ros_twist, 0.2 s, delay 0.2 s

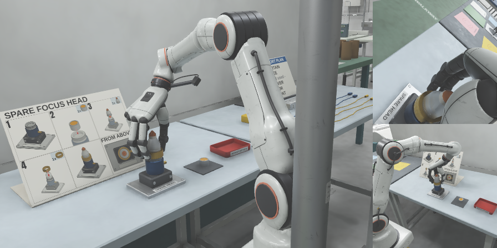R 574 -67 120, 0 -1 -100, -10 100 -1, 54, tips 21 27 177, 34 102 178, 9 101 178, -15 61 80, -31 59 73. Base. Camera -292 634 543, 68 -67 -30, -71 -70 -5

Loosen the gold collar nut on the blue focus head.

twist: {linear: {x: -0.002, y: 0.001, z: 0.001}, angular: {x: -0.01, y: -0.02, z: -1.54}}
gripper: {position: 0.066}
thumb: {thumb_x: 0.000, thumb_y: -0.026, thumb_z: 0.000}
index: {index_x: 0.000, index_y: 0.032, index_z: 0.000}
middle: {middle_x: 0.000, middle_y: 0.043, middle_z: 0.001}
ring: {ring_x: 0.004, ring_y: -0.012, ring_z: 0.014}
little: {little_x: -0.003, little_y: -0.010, little_z: 0.010}
cmd_vel: {linear: {x: 0.000, y: 0.000}, angular: {z: 0.00}}
